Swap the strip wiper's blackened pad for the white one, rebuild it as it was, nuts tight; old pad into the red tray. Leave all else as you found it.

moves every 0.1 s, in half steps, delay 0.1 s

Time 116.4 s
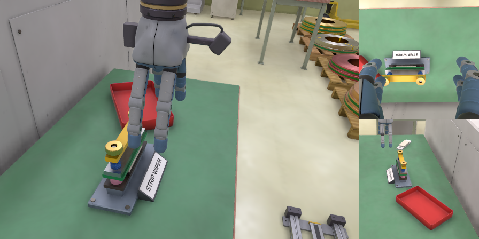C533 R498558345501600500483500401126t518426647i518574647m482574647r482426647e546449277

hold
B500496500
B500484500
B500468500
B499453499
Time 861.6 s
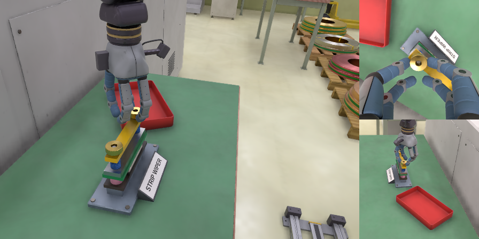C533 R479576373500600500552500415027t519478647i518521647m482513645r482487645e536457322

R497502508500560500500t500499499i500501499m500502500r500498500
R497500512500588500500i500501499m500502500r500498500
R500500516498608500500t500495500i500505500m500506501r500494501
R500500518498614500500t500494500i500506500m500511501r500489501
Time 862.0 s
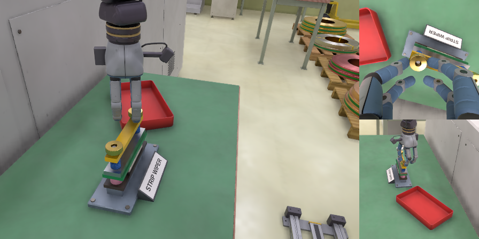C533 R479576376500600500500500400031t519476646i518523646m482516645r482484645e535458324

R504500518498616500500m500511501r500489501
R508500515500616498500t500499500m500508501r500492501
R512500513500616498500r500496501
R514502513500616500500m500502501r500498501
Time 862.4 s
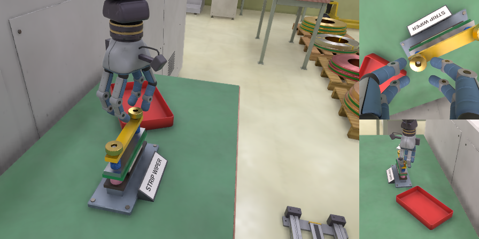C533 R480576379500600500427501432040t519472647i518528646m482526646r482473646e536458325

R515500508498616502500
R517500504498616500500
R518500502498616500500m500501500
R518502500500616498500
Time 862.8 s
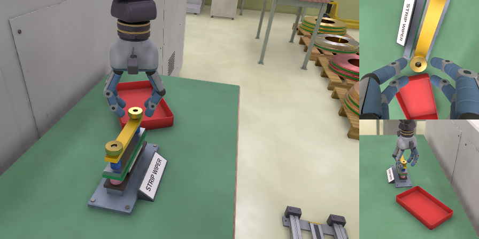C533 R483576380500600500400500506040t519472647i518528646m482528646r482472646e537458326

R518500496500616500500
R515500490500616500500
R513498488498616500500
R509500487498616500500
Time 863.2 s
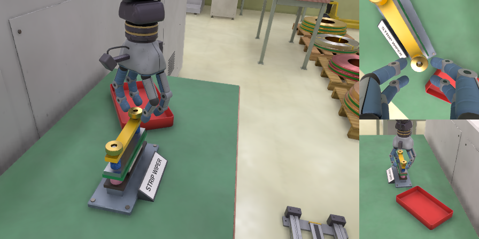C533 R487576379500600500436500577040t519472647i518528646m482528646r482472646e539456324

R508502483498616500500
R504502481500616500500
R500500482500616498500
R496500482498616500500
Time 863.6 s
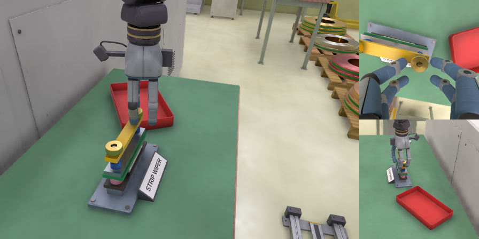C533 R488576376500600500501500600040t519472647i518528646m482528646r482472646e540455323

R494500485498616500500
R490500485498616500500
R486500487500616500500
R485500490500616500500
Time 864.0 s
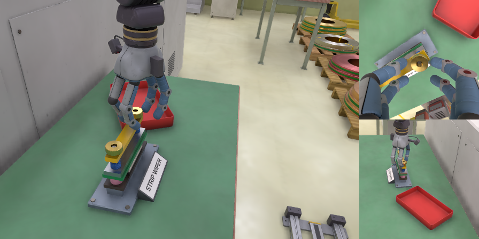C533 R486576372500600500580500560040t519472647i518528646m482528646r482472646e540455321

R485500494498616500500
R484500498498616500500
R482500500498616500500
R482500504498616498500
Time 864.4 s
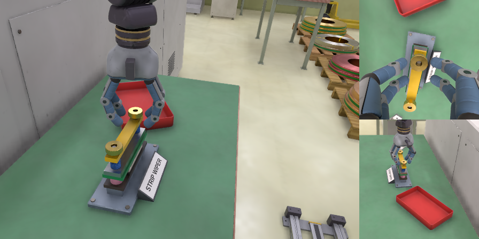C533 R482576371499600500599501483040t519472647i518528646m482528646r482472646e538455321

R486500504500592498500
R494500503500548500500
hold
hold
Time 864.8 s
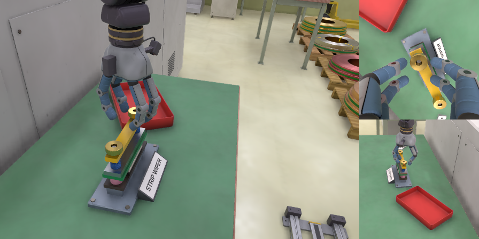C533 R481576372500600500583500444040t519472647i518528646m482528646r482472646e537456321

hold
Rt500503500i500497500m500497500r500503500
Rt500505500i500494500m500493500r500505500
Rt500505500i500490500m500490500
Rt500505500i500496500m500495500r500505500
